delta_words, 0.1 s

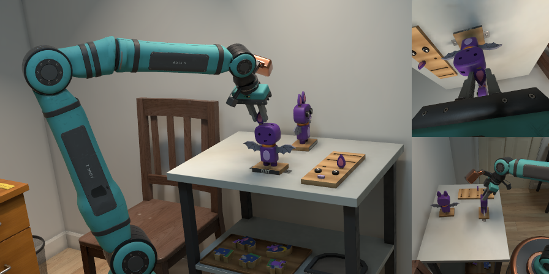R 127 465 1726, 25 90 36, -84 1 54, 24. Camera 642, -3 28 96, 99 10 0

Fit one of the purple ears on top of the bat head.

R right 0 open 15
